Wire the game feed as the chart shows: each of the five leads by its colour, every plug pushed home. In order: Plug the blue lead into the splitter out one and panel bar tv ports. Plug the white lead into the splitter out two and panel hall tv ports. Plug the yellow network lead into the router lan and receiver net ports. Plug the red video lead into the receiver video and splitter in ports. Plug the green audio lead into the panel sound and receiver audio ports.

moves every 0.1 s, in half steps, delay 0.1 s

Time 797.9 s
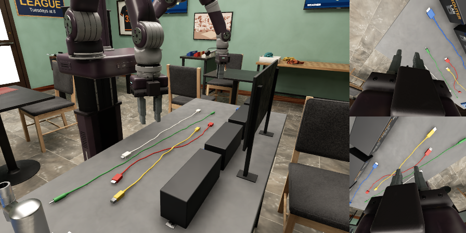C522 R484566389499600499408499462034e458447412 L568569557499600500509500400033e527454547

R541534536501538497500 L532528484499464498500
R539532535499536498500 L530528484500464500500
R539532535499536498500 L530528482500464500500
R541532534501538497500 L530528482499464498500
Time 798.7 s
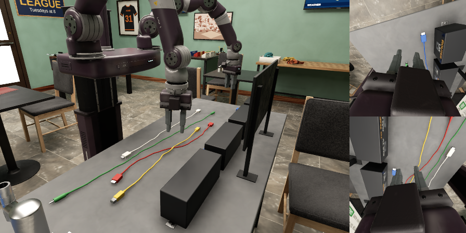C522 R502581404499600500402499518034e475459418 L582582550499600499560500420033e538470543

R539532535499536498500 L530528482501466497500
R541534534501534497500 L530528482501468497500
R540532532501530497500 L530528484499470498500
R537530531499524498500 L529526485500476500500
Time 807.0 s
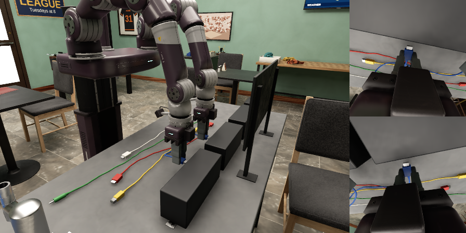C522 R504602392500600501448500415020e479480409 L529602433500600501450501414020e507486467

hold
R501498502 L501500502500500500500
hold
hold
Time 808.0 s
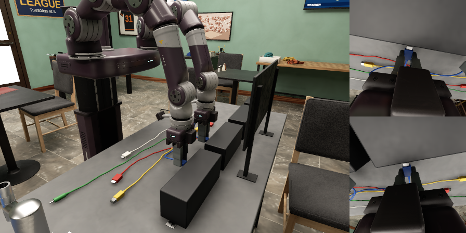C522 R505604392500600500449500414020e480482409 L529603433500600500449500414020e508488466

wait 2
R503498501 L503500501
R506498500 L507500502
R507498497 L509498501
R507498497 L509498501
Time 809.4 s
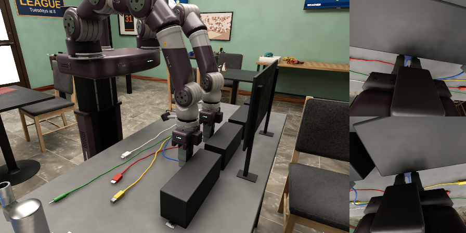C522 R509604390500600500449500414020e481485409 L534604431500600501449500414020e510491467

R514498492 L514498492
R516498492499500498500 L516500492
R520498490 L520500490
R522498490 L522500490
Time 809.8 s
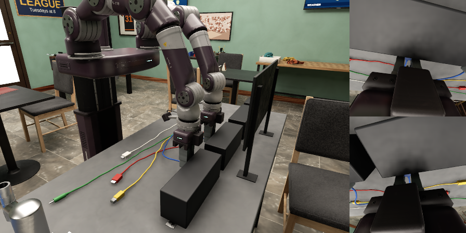C522 R510604389499600501449500414020e482486409 L535604431499600501449501414020e511493467

R525498488 L523500487
R522498490 L522500490
R524498489 L523500487
hold
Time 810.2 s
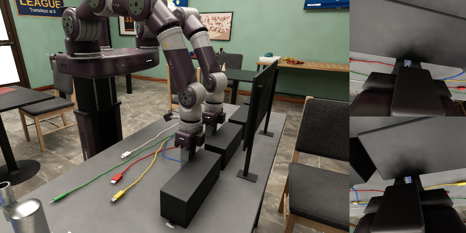C522 R511604389498600501449500414020e482487408 L536604430499600502449501414020e511494467

hold
R522498490 L520500490
R518498491 L516500492
R513498495 L511500494
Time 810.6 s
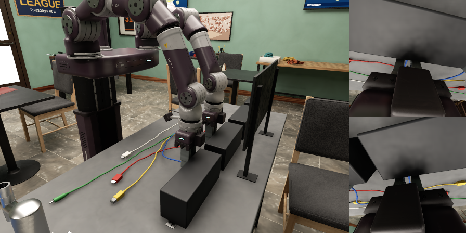C522 R511604389498600501449500414020e482488408 L536604430499600501449501414020e512495467

R509498496499500496514 L507500497497500497514
R504494500 L503496501
R498488505 L494490507
R485474510 L483472511
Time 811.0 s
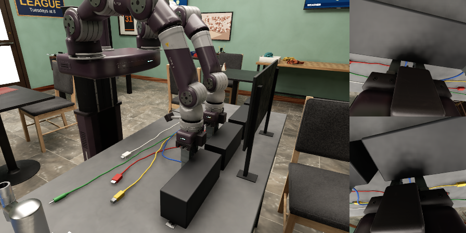C522 R512603388499600501449500414034e482486408 L537604430500600500449500414034e511493467

R475454514499502498500 L477454517499498498500
R467444519499508498500 L475446531500492500500
R461446521500514500500 L478446545500486500500
R460460519501522502500 L486458559501480502500
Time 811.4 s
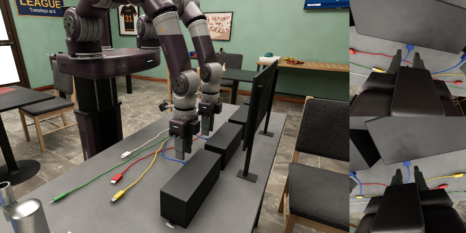C522 R507594391501600500446501416034e479476410 L532594434501600499452500412034e509482468

R458474520501530502500 L493472571501474502500
R457486521501534502500 L500486579501468502500
R454490520501538502500 L503492587503464501500
R454492520501540502500 L501494587502462499500
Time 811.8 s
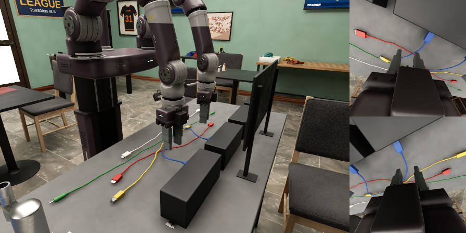C522 R498589395500600500428501430034e475468411 L531589449500600499471499404034e510471475

R456494519500540500500 L501494587502462499500
R456496519500538500500 L503494587500464500500
R457494516498540501500 L503496587501464502500
R458496518499540503500 L502498585503462501500
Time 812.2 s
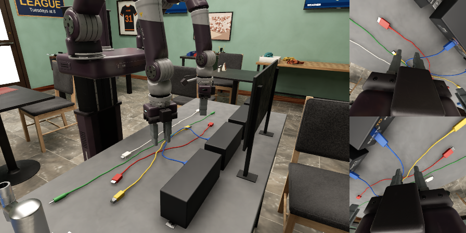C522 R488588399501600500411501454034e471464412 L532588468500600499498499400034e513465484

R458498518501538502500 L504500584502462499500
R458502518500538500500 L503502582502464499500
R459504516500540500500 L501504581500464500500
R459506516500538500500 L502506578500464500500
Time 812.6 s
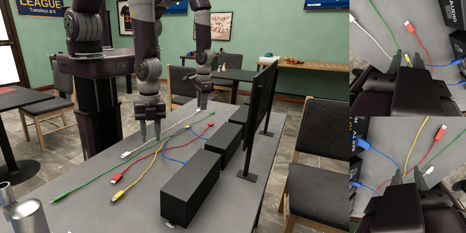C522 R480588402500600500402500482034e468462412 L533588485500600500525500403034e518463493

R460506517500538500500 L502508578500462500500
R460506517500538500500 L502508578502464499500
R459508516500540500500 L502508578502464499500
R459508516500540500500 L500508579500462500500
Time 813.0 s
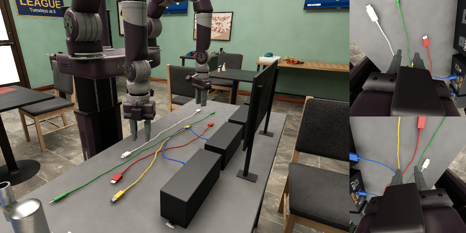C522 R471590406500600500401500512034e466462411 L533590501500600500550500414034e523463504

R461508517500538500500 L500510579500464500500
R461508517500538500500 L501512577500466500500
R461510515500536500500 L500514575500466500500
R461516515500530500500 L500516573500470500500
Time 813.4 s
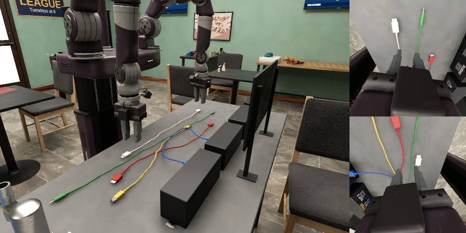C522 R463592409500600500408500540034e462464411 L534592517500600500571500430034e527465517

R463522514500526500500 L501520570500474500500
R468522512500522500500 L500522562502480499500
R472520511500516500500 L503522552502484499500
R479516508500510500500 L501518538502490499500
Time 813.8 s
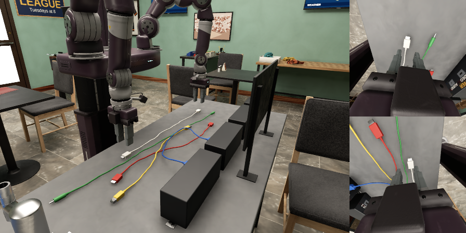C522 R456596412500600500417500556034e460468408 L534597531500600500582500443034e531469530

R487510505500506500500 L500512523500494500500
L498504511
R496502501
hold
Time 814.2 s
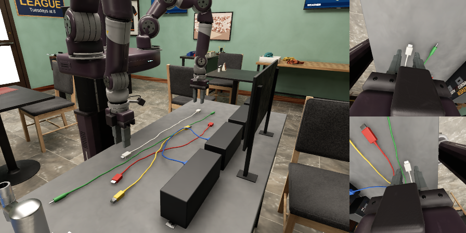C522 R454598413500600500420500559034e460471406 L535599535500600499585500447034e532471535

hold
Re520504480 Le527502498
R498498501 Le527502498
L500500500
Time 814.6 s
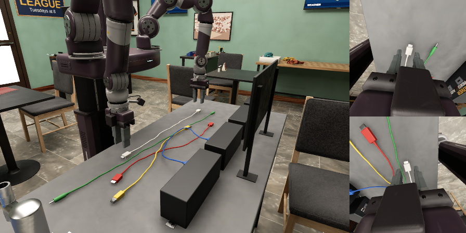C522 R454599413500600500419500559034e461472405 L535599535500600500585500447034e533471535

hold
R500500504500500500479 L496502500
R504506509e504502505 L497506497e515508494
R511514517500498500500e522516519 L496512491502502499500e515514488
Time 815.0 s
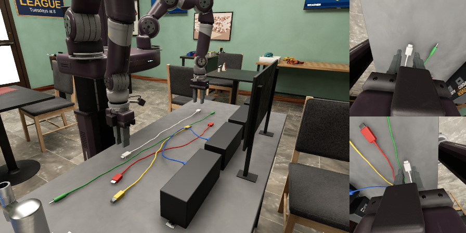C522 R454599414500600500419500559013e462472404 L535599535500600500585500447034e533472535

R521522528500494500500e538526526 L496520484e511522485
R523530532500494500500 L496528482500504500500e513530484
R520534531500496500500 L496532484
R515534522499496498500 L496534489
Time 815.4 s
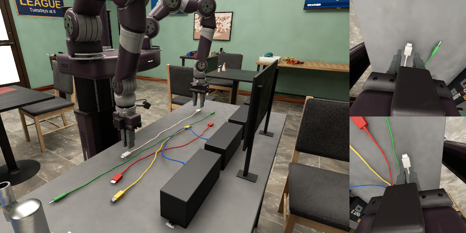C522 R459606420499600500418499557013e471480411 L534606532499600500583501445034e538478531

R507532512 L496532495499502498500
R502526506 L497526497
R501518502 L497516499
R498512501 L498510501
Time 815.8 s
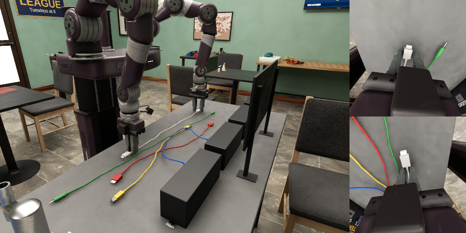C522 R461611422500600500417500555013e474485413 L534611531500600500583500444034e539483531

R497508499 L498508501
R497506499 L498506501
L498508501
R497508499
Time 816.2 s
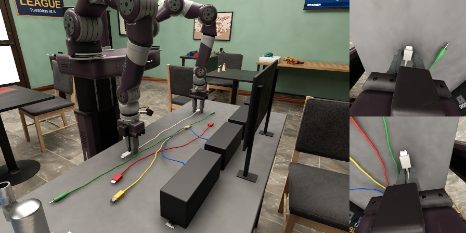C522 R461612422500600500417500555013e474487412 L534612531500600500583500444033e539485531

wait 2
R497502499
R497498499
hold
R498498501500500500521
hold
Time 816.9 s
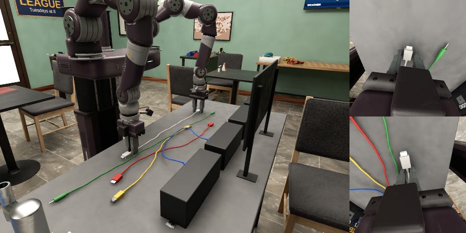C522 R460612421500600500417500555013e474487412 L534612531499600500583501444033e539485531

hold
hold
R497498499
R496498495
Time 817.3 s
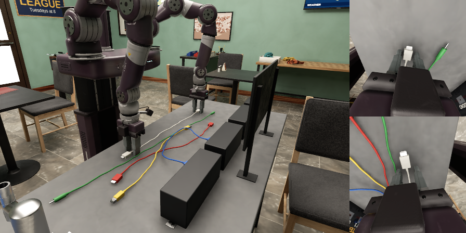C522 R460612422500600500417500555034e474487412 L534612531499600500583501444033e539485531

R492498490
R489498483
R486498480
R487500482
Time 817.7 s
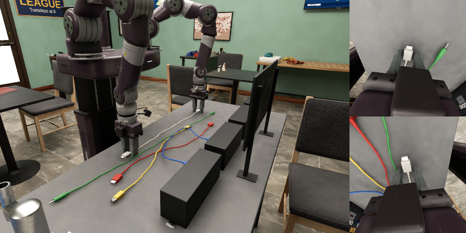C522 R459612419500600500417500555034e472486409 L534612531499600500583501444033e539485531

R487500483
R492502490
R497502497
hold
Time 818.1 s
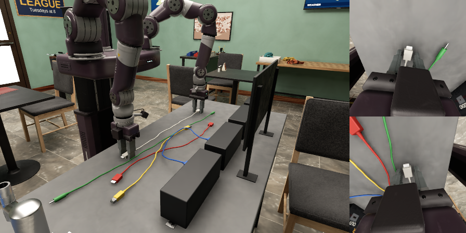C522 R457612416500600500417500555034e468486405 L534612531499600500583501444034e539485531

hold
R501500502 L498502501
R501496502 L498498501
L498496501
hold
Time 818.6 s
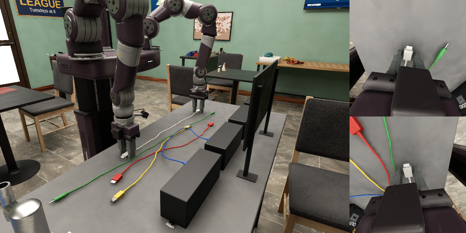C522 R457612416500600500417500555034e468486405 L534612531500600500583500444034e539485531

hold
hold
R497500499500500500466 L498500501500500500466
hold
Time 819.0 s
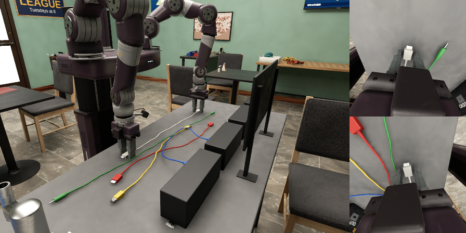C522 R457612416500600500417500555034e468486405 L534612531500600500583500444034e539484531

hold
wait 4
L497498499
R497500499
L497498499
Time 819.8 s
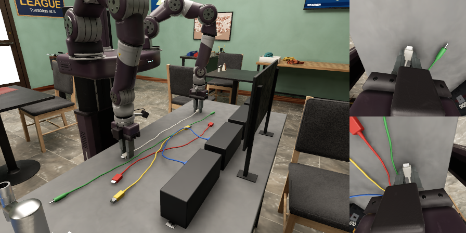C522 R457612416500600500417500555020e468486405 L534612531500600500583500444020e539485531

hold
hold
R496492501 L496492500
R495482504 L490480502
R493464509 L479464506
